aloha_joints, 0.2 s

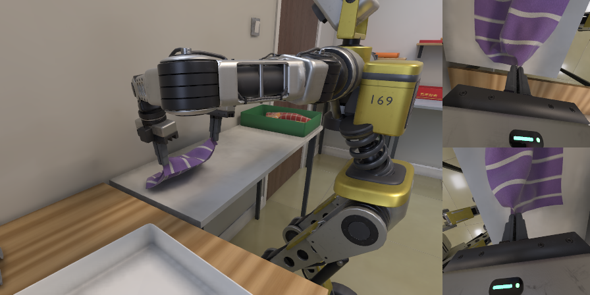R joints 87 -4 -89 81 -92 81 -8, 384 140 126, -1 16 -99, 100 6 0, 3. L joints 98 77 -105 106 -82 77 -63, 397 350 111, 0 -17 -99, -100 1 -1, 2. Torso joints 335. Base. Camera -150 805 413, 57 -74 -35, -79 -61 1
[1.709, 1.337, -1.839, 1.853, -1.429, 1.349, -1.092, 0.02, 1.510, -0.076, -1.559, 1.419, -1.609, 1.414, -0.133, 0.02, 0.335, 0.000, 0.000, 0.000]

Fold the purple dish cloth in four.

[1.744, 1.359, -1.806, 1.924, -1.406, 1.408, -1.034, 0.00, 1.548, -0.015, -1.526, 1.513, -1.574, 1.453, -0.100, 0.04, 0.335, 0.000, 0.000, 0.000]
